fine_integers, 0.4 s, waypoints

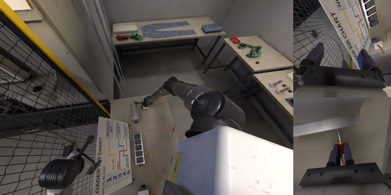R 392 -446 56, 33 2 -94, 52 -84 17, 14. L 434 68 466, 11 -15 -98, -98 14 -13, 94. Base. Camera 186 -61 1024, 19 -46 -87, -92 -39 0
39153,-44602,5552,28964,8669,5016,1369,43364,6804,46632,20330,-23570,2909,9400,0,0,0

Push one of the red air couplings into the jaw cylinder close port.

40086,-43945,5615,28965,8664,5007,0,43362,6799,46636,20328,-23568,2912,9400,1,11,0
